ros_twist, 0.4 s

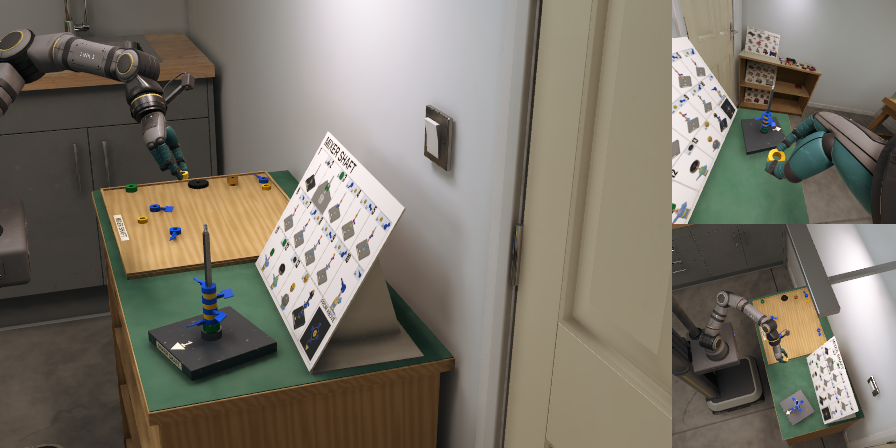R 453 -233 233, 44 -22 -87, -46 -89 0, 9, tips 14 23 105, 13 52 106, 5 37 57. Base. Camera 212 -1771 760, 30 87 -38, 94 -33 0

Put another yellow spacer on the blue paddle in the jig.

twist: {linear: {x: -0.026, y: -0.235, z: 0.013}, angular: {x: 0.00, y: 0.01, z: -0.15}}
gripper: {position: 0.000}
thumb: {thumb_x: 0.000, thumb_y: 0.000, thumb_z: 0.000}
index: {index_x: 0.000, index_y: 0.000, index_z: 0.000}
middle: {middle_x: 0.000, middle_y: 0.000, middle_z: 0.000}
cmd_vel: {linear: {x: 0.000, y: 0.000}, angular: {z: 0.000}}
